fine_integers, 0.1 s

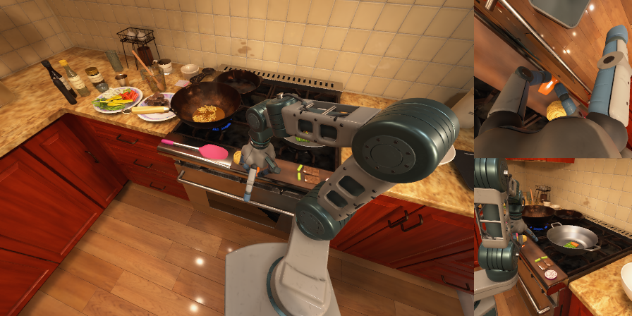R 409 82 960, 0 1 -100, 34 94 1, 14, tips 0 -17 157, 114 0 146, 0 16 157, -114 0 146. Base. Camera 16 161 1530, 63 -2 -78, -3 -100 0
40861,8232,96022,5402,30912,90,1403,0,-1687,15697,11424,0,14640,0,1615,15718,-11377,0,14615,0,0,0

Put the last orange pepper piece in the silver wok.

40858,8136,96613,5438,30931,80,0,0,-1407,15601,11324,0,14640,0,1100,15524,-11227,0,14766,16,1,1
